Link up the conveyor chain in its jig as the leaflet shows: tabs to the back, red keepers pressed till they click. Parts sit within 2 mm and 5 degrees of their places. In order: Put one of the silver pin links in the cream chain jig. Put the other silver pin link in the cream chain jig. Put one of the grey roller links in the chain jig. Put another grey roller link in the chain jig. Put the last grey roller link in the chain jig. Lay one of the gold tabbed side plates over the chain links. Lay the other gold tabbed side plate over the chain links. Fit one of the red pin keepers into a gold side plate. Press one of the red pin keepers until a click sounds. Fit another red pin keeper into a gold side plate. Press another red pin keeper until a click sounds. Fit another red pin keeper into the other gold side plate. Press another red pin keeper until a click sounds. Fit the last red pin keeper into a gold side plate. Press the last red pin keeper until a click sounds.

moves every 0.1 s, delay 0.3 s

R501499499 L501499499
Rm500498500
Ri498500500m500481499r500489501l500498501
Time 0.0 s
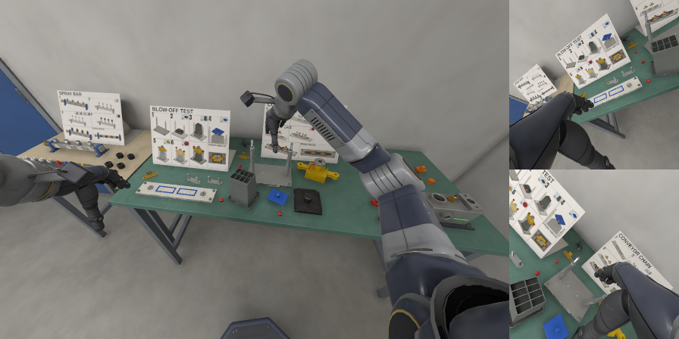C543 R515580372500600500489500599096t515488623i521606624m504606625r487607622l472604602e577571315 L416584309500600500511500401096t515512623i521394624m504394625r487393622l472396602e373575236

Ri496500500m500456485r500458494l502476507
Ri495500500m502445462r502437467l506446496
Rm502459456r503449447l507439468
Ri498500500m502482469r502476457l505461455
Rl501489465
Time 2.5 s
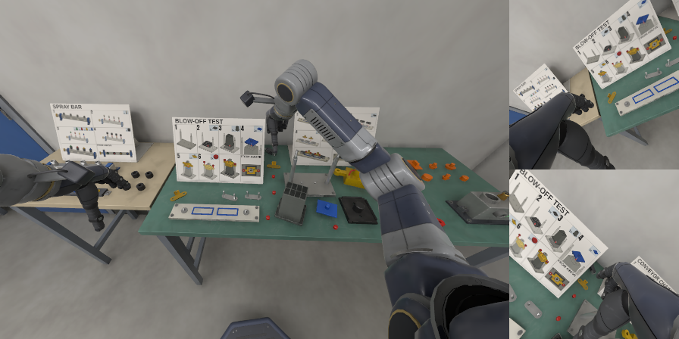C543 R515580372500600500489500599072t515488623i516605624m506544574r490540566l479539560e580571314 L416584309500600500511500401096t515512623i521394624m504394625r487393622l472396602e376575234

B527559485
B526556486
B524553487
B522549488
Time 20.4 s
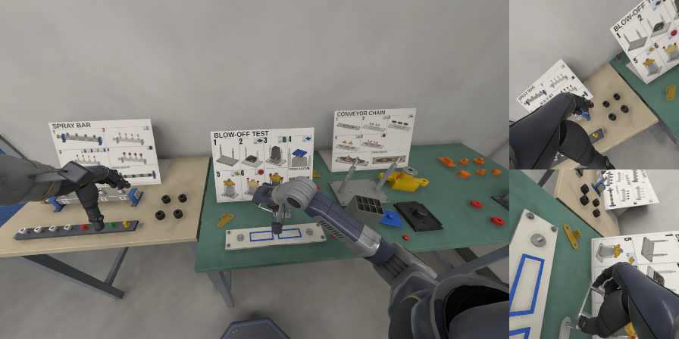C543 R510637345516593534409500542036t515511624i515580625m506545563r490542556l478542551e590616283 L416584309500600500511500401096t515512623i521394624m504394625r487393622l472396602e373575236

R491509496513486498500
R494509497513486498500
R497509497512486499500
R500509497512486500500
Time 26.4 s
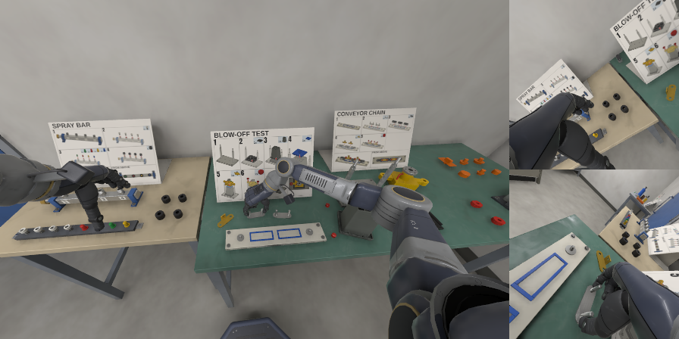C543 R501648345500600500402500479036t515511624i515580626m506544572r490540564l479539557e587587307 L416584309500600500511500401096t515512623i521394624m504394625r487393622l472396602e373575236

hold
Rt500513499m500500497r500500497l500501498
hold
Rm500500497r500501498l500501498
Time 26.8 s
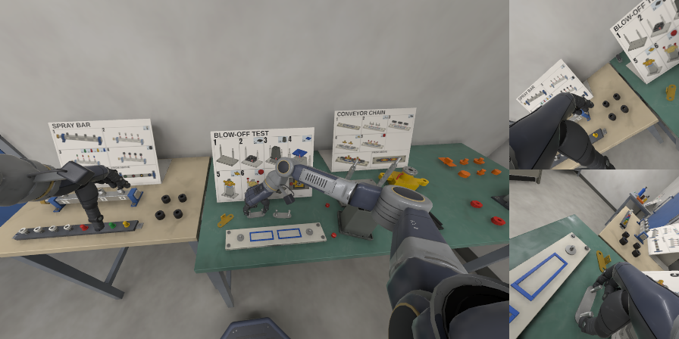C543 R501648345500600500402500479035t515511624i514579625m506544568r490540561l479540555e587587307 L416584309500600500511500401096t515512623i521394624m504394625r487393622l472396602e373575236

hold
R501493499
R501480499m500501498r499501499l500501499
R502471494499500500500
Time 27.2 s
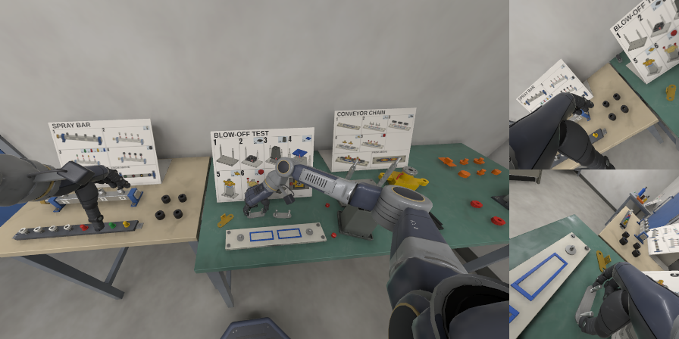C543 R501648345500600500402500479035t515511624i515580625m506544565r490540558l479541552e587587307 L416584309500600500511500401096t515512623i521394624m504394625r487393622l472396602e373575236

R504467484498501499500e510484499
R506473472495503498500r500501499e514484496
R508486463491505497500e516490492
R509499460490505497500e515498490
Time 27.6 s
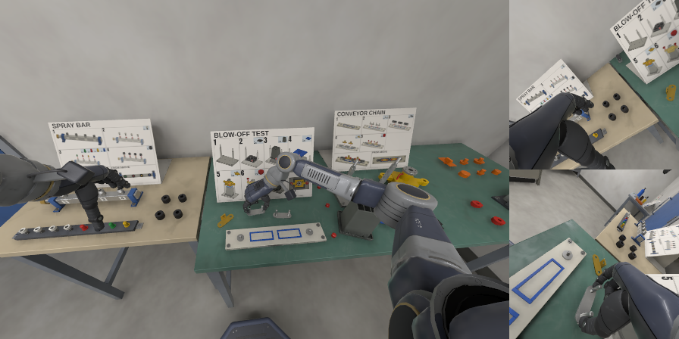C543 R502640344500600500402500479036t515511624i515580625m506545563r490541557l478542551e588584307 L416584309500600500511500401096t515512623i521394624m504394625r487393622l472396602e373575236

R508508463493504498500e513504489
R506515473496502499500e510508490
R503519487e503511494
R501516496e499509498
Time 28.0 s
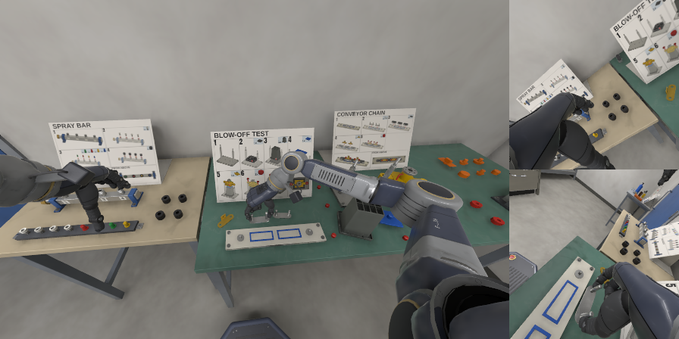C543 R505634329504599489401502485036t515511624i515580625m506545562r490542556l478542551e595580304 L416584309500600500511500401096t515512623i521394624m504394625r487393622l472396602e373575236

hold
R500501499
R500499499
hold
